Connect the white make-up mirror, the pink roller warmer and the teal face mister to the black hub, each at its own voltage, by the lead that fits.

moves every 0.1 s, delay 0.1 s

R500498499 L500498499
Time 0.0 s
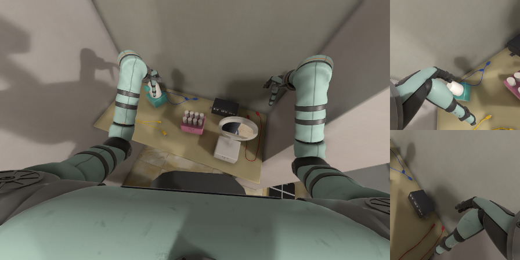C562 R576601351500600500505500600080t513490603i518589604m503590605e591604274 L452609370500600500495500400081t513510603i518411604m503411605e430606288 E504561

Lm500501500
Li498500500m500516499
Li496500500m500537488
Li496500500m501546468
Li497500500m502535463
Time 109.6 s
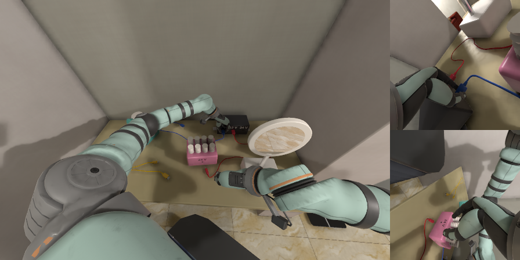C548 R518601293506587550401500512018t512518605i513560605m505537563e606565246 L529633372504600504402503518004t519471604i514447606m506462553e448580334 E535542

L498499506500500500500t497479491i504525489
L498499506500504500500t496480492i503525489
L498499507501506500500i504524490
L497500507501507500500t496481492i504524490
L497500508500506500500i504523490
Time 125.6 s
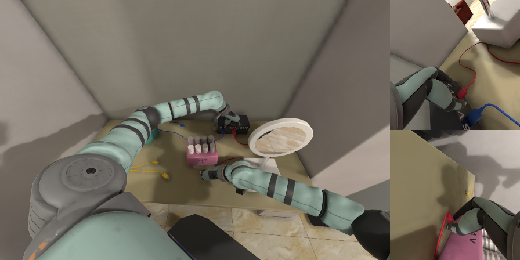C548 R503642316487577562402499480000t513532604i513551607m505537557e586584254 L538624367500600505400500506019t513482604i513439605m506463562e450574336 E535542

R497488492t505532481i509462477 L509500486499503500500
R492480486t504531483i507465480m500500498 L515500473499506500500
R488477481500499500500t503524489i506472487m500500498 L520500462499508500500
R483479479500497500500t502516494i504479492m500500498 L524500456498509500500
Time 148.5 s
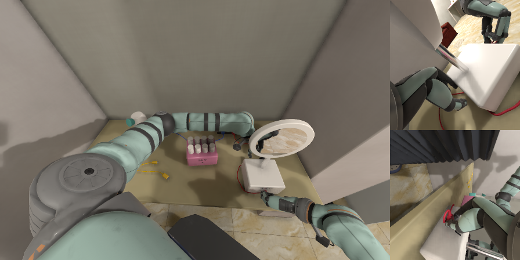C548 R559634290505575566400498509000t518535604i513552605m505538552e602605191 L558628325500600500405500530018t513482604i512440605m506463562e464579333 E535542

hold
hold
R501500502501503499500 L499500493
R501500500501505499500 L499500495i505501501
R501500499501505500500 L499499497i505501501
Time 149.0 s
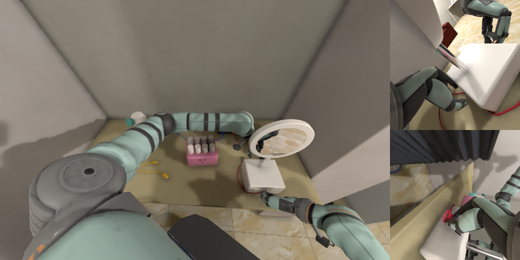C548 R559634289506574567401498511000t517535604i513552605m505538552e602605190 L558628325500600499405500530018t513482604i513440605m506463562e464579332 E535542

R501500498500504500500 L499499497
L499499497501502500500
Li502502500
hold
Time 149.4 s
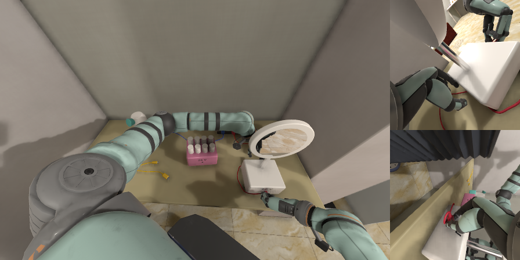C548 R559634288509574566401498515000t516534604i513552605m505538552e601606189 L558628326500600500405500531018t513482604i516440606m506463562e464579333 E535542

Li501501500
R500499500t502526486i505475488
R500499499500500500500t500509496i501491497 L499499498i501501500
R499498499t500499500i500501500 L500499499i500501500
R499498499500500500500t500499500i500501500 L500499499501500500500
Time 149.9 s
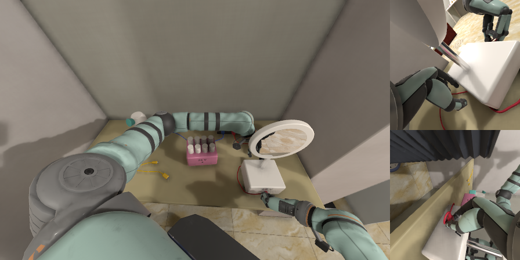C548 R559634288508574566401498515000t516534604i513553605m505538552e601606189 L558628326500600500405500531018t513482604i515440606m506463562e464579333 E535542

Rt500499500i500501500 Li499500500
R500497499t500499500i500502500e498502500 Li499499500
R499494499t499494500i500505500m500500501
R499490498t498485499i500511500m500499505 Li500499500
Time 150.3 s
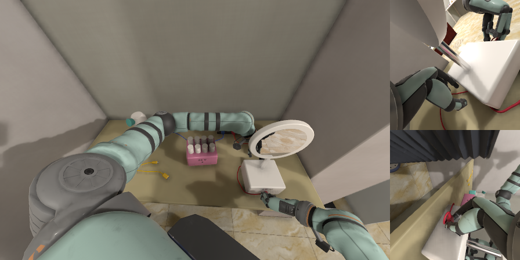C548 R559633288508574566401498515003t516531605i513556605m505538553e601606189 L558628326500600500405500531018t513482604i514440606m506463562e464579333 E535542

R499487497500499500500t498488499i500508500m500498506 Li499499500
R496484496500495500500t498492500i500503500m500499506
R494483495499492499500i500498500m500500505 Li499500500
R494486496499493499500i500496500 L499498499i499500500
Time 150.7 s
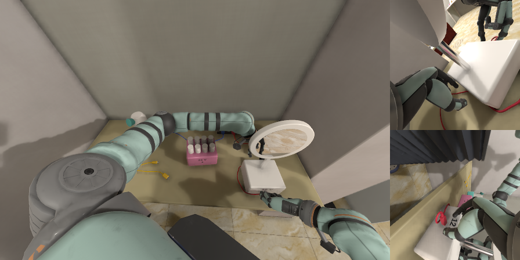C548 R558627287505575566401498510019t513518604i513564605m505537559e605602191 L558628326500600501405500531018t513482604i514439606m506463562e464579333 E535542

R496491498499495499500m500500502
R498495499499497499500i500499500
R498497499
hold
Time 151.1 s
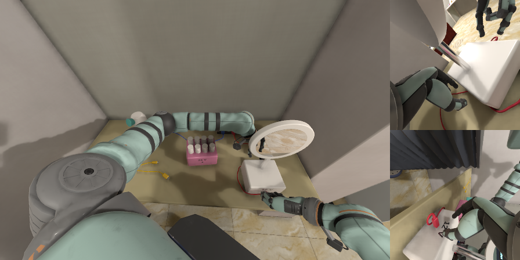C548 R557624286502576566400500503018t513518605i513561605m505537562e607600193 L558628326500600501405500531018t513482604i513439606m506463562e464579333 E535542

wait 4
R500499500 L499499500
hold
R499498500
hold
hold
L498495500
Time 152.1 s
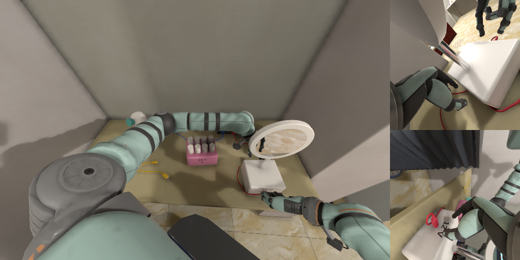C548 R557624286502576565400500503018t513518605i513561605m505537562e607600193 L558628326500600501405500531018t513482604i513439606m506463562e464579333 E535542

L496492501500501500500
L492487503500503500500
L487482505501505500500
L479476505502509499500
